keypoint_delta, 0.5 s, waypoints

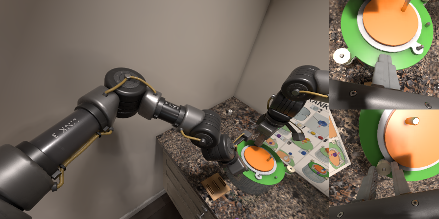R 391 535 376, 1 100 1, -81 1 -58, 25. L 281 550 285, 62 76 17, 25 0 -97, 0. Base. Camera 674, 0 69 72, 100 0 0

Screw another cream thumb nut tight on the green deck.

R501500501481501478516500519 L500502500501500496498500504 B500500500
